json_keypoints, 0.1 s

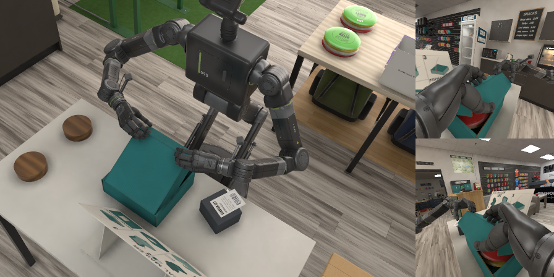R 383 -86 205, -21 84 -50, 74 48 47, 65, tips 16 7 125, 21 87 125, 4 86 125, -12 87 122, -28 89 109. L 382 95 206, -21 -84 -50, -74 47 -48, 64, tips 15 -7 124, 21 -86 126, 4 -87 125, -12 -87 122, -28 -89 109. Base. Camera 1132 542 1378, -56 -28 -78, -55 83 10
{"right": {"points": [408.9, -186.8, 265.3, 351.8, -106.5, 184.8, 414.5, -66.3, 224.9], "thumb": [15.6, 7.0, 124.6], "index": [21.0, 86.7, 124.9], "middle": [3.8, 86.5, 125.4], "ring": [-12.0, 87.3, 121.6], "little": [-27.6, 88.8, 109.4]}, "left": {"points": [406.6, 196.1, 266.5, 350.3, 115.1, 186.2, 412.9, 75.6, 226.3], "thumb": [15.1, -7.4, 124.4], "index": [20.6, -86.4, 125.6], "middle": [4.0, -86.7, 125.2], "ring": [-12.4, -87.3, 121.6], "little": [-27.9, -89.0, 109.3]}, "base": [0.0, 0.0, 0.000]}

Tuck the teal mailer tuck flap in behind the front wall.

{"right": {"points": [410.1, -180.0, 257.0, 364.0, -99.7, 169.8, 420.9, -59.5, 217.7], "thumb": [15.9, 6.3, 124.1], "middle": [3.8, 86.3, 125.4], "ring": [-11.9, 86.2, 121.7], "little": [-27.6, 88.8, 109.6]}, "left": {"points": [407.8, 188.8, 258.2, 362.5, 107.8, 171.3, 419.3, 68.4, 219.1], "thumb": [15.4, -6.7, 124.6], "middle": [4.0, -86.8, 125.2], "ring": [-12.4, -86.4, 121.6], "little": [-27.8, -89.0, 109.4]}, "base": [-0.1, -0.1, 0.000]}
